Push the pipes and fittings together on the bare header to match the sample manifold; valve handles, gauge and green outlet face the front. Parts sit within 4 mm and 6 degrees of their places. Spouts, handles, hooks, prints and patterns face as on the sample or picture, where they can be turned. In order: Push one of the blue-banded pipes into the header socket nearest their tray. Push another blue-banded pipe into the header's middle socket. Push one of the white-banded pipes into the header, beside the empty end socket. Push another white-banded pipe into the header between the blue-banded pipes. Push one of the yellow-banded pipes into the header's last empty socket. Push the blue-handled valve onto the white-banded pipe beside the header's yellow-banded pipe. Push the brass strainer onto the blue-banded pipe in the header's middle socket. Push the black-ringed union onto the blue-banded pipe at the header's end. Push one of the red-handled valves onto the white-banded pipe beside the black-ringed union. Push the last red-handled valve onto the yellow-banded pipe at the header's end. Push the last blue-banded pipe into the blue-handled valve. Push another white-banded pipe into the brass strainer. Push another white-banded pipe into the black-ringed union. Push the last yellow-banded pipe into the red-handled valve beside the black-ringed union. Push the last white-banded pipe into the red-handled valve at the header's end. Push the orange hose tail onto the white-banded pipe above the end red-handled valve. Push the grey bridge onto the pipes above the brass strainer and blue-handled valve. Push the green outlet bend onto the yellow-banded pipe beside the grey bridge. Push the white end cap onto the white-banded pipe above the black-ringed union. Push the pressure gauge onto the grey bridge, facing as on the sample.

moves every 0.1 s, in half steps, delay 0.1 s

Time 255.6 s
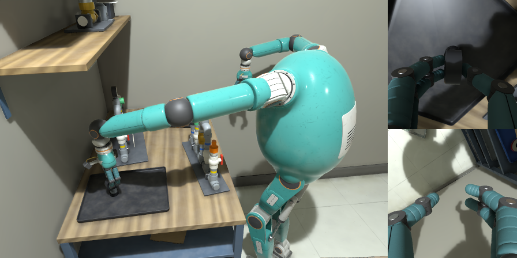C530 R567654619500600500408500540037t500472645i512526646m488526647e639586635 L412672447500600500440500580019t500519645i512483647m488483647e483593433

Lt500470483i500523489m500523489
Lt500472484
Lt500472484i500524489m500524489
Lt500472485
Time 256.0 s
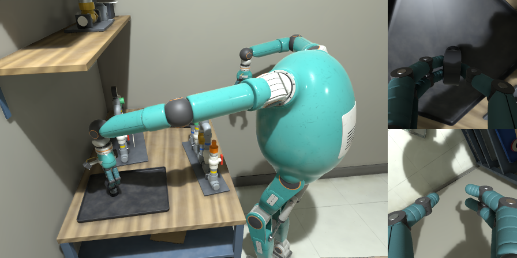C530 R567654619500600500408500540037t500472645i512526646m488526647e639586635 L412672447500600500440500580015t500516644i512484646m488484646e483593433

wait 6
L500494500
L500488500
L500476500
L500464500
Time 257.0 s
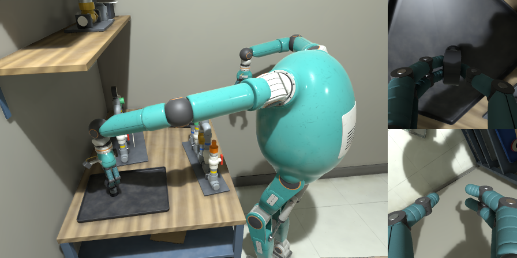C530 R567654619500600500408500540037t500472645i512526646m488526647e639586635 L412671447500600500440500580015t500516644i512484646m488484646e483592433

L504458500500502500500
L512462501500506500500
L530460503500516500500
L550452504500528500500
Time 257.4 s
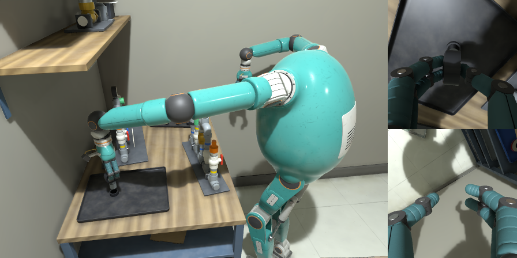C530 R567654619500600500408500540037t500472645i512526646m488526647e639586635 L414662447500600500443500582015t500516644i512484646m488484646e485585427

L570440508500538498500
L583430513502546498500
L589424518502550500500
L591422520500552500500
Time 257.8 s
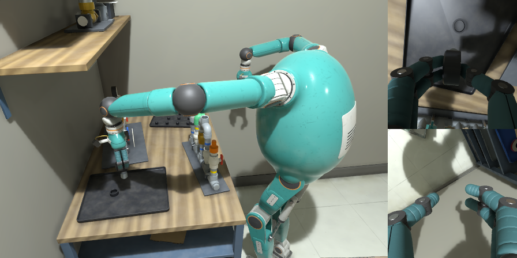C530 R567654619500600500408500540037t500472645i512526646m488526647e639586635 L433646450499600500475499597015t500516644i512484646m488484646e496570414

L588418524500552498500
L586418525502552498500
L586416527502552498500
L586416529500552498500
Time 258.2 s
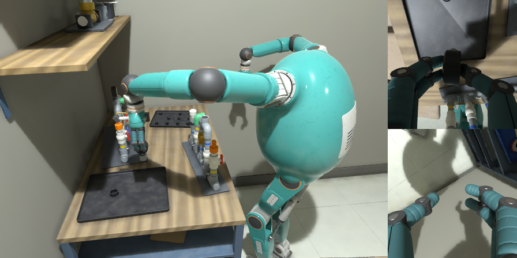C530 R567654619500600500408500540037t500472645i512526646m488526647e639586635 L452629455499600500514500599015t500516644i512484646m488484646e508559407

L584416533500552498500
L583416537502552498500e529488484
L581418539502552498500
L579426541502552498500
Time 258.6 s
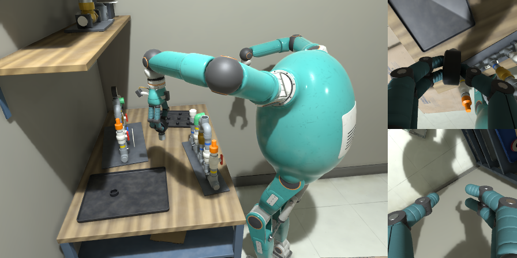C530 R567654619500600500408500540037t500472645i512526646m488526647e639586635 L470611463499600500550500586015t500516644i512484646m488484646e515555403

L579438543500552498500
L578456547500552498500
L578478549500552498500
L576496551502552498500
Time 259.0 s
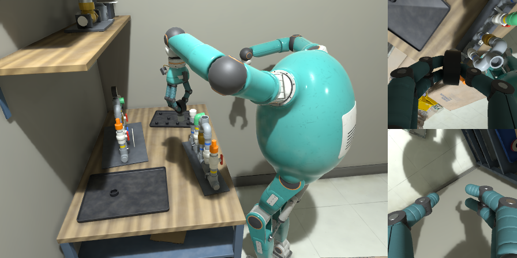C530 R567654619500600500408500540037t500472645i512526646m488526647e639586635 L488601473500600500580500560015t500516644i512484646m488484646e514555404

L572506550502550498500
L566512548500546498500
L551512540500534498500
L532508527500522500500
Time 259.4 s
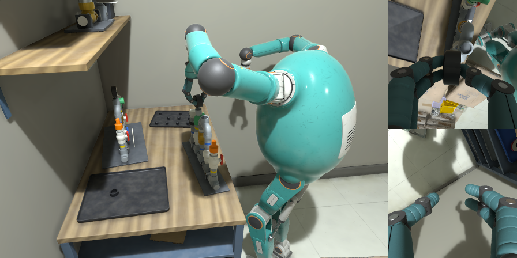C530 R567654619500600500408500540037t500472645i512526646m488526647e639586635 L501603482500600500594500533015t500516644i512484646m488484646e505558410

L517504513502512500500t500473486m500525488
L508500505
L502500500500502498500
L500500500
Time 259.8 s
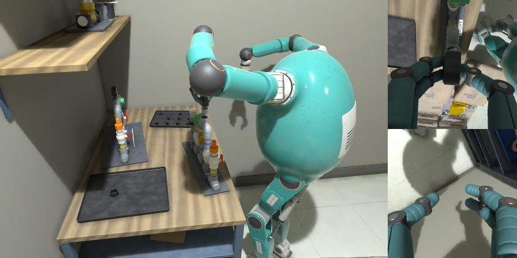C530 R567654619500600500408500540037t500472645i512526646m488526647e639586635 L504604485500600500597500526015t500516644i512484646m488484646e503559411

hold
L500504500500500502500
L500516500497500508500
L500520500497500510500
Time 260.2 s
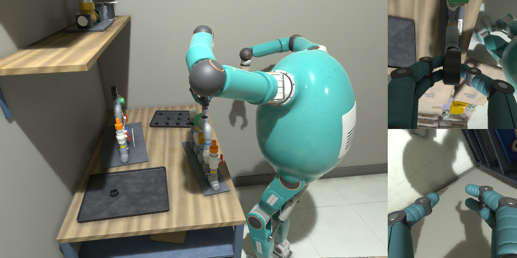C530 R567654619500600500408500540037t500472645i512526646m488526647e639586635 L504605485499600500597501525015t500516644i512484646m488484646e503559411

L500518500
L500514498
L500514498
L500516500
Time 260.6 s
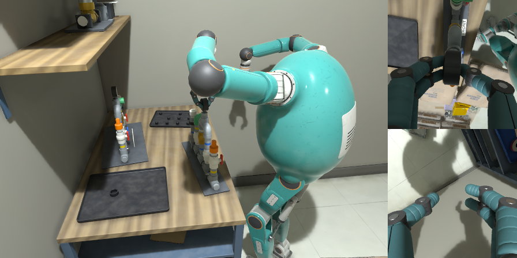C530 R567654619500600500408500540037t500472645i512526646m488526647e639586635 L504609484496600499597505525015t500516644i512484646m488484646e503559411

L500522500
L500526500498500500500
L500528500t500472485i500523490m500523490
L500526500
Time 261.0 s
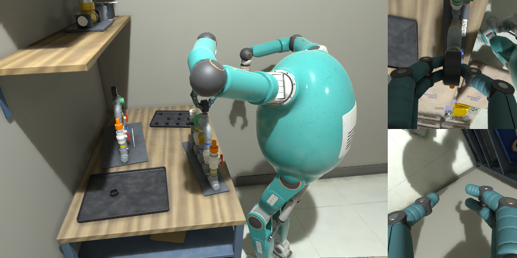C530 R567654619500600500408500540037t500472645i512526646m488526647e639586635 L504611485495600499597505525014t500516644i512484646m488484645e503559411

L500522500
hold
hold
hold
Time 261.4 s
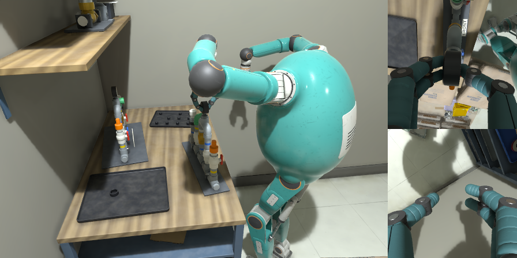C530 R567654619500600500408500540037t500472645i512526646m488526647e639586635 L504612485495600498597505525014t500515644i512484646m488484645e503559411

L500518498
L500520498
L500522498
L500522498
hold
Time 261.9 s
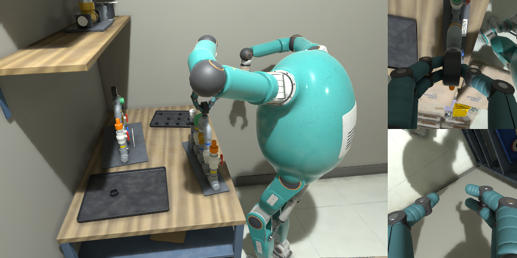C530 R568654619500600500408500540037t500472645i512526646m488526647e639586635 L504612485495600499597505525014t500515643i512484645m488484645e503559411

L500522498
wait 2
L500516498t500485494i500512496m500513496
L500510498t500501500i500501500m500501500
L500506500t500502500i500499500m500499500
L500504500t500502500i500498500m500498500
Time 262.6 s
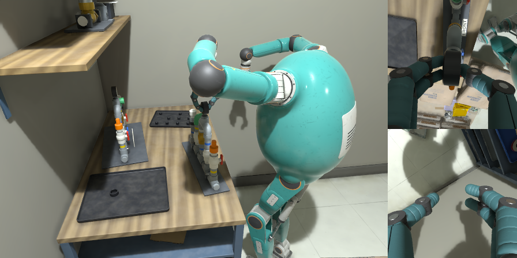C530 R567654619500600500408500540037t500472645i512526646m488526647e639586635 L504613485495600498597505525019t500518644i512482646m488482646e503559411

L500502500t500503500i500497500m500497500
L500498500t500508500i500492500m500492500
L500486500t500510501i500492500m500491500
L498472504m500493501
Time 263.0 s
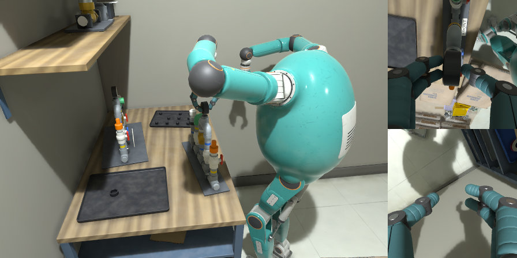C530 R567654619500600500408500540037t500472645i512526646m488526647e639585635 L504611484495600498597505525032t500525644i512476646m488476646e503559411

L488456521i500497501
L478450542500500498500t500502501i500498501
L464464569500500496500e429524582
L454486590500500496500e427526600
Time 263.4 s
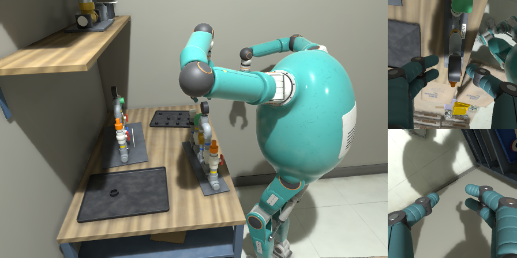C530 R567654619500600500408500540037t500472645i512526646m488526647e639586635 L498602496497600499597503525040t500529645i512472647m488472647e492563423

L452508596500500496500
L454522588
L466530565502500498500
L481530539
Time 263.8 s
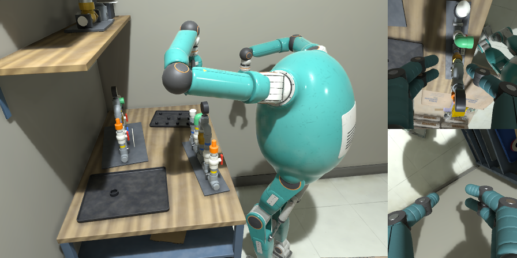C530 R567654619500600500408500540037t500472645i512526646m488526647e639586635 L490605512500600499597500525040t500529645i512472647m488472647e481569442

L491518517
hold
hold
hold
hold
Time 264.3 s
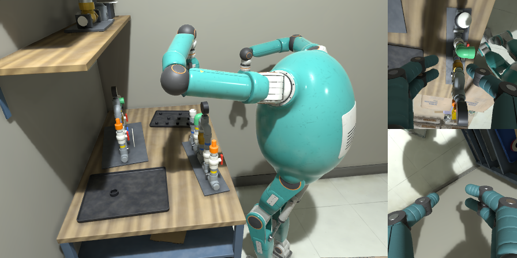C530 R567654619500600500408500540037t500472645i512526646m488526647e639586635 L489608514500600500597500525040t500529645i512472647m488472647e481570444

hold
L500500498
hold
hold
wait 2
